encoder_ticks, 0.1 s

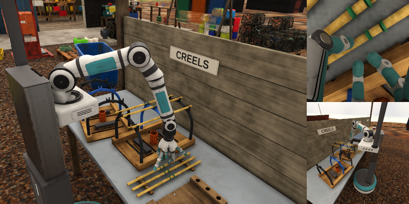R joints 36 66 95 0 19 -119, 468 -301 61, 0 0 -100, 12 99 0, 29, tips 0 -22 147, 113 -37 129, 13 18 147, -13 18 146, -112 -36 130. Torso joints 871. Base. Camera -328 -1001 967, 62 64 -45, 73 -68 3
2463,2802,3127,2046,2263,688,29,0,-22,147,113,-37,129,13,18,147,-13,18,146,-112,-36,130,871,0,0,2048

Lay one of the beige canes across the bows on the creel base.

2463,2812,3121,2045,2260,683,29,0,-22,147,112,-36,130,12,18,147,-13,18,146,-112,-36,129,871,0,0,2048
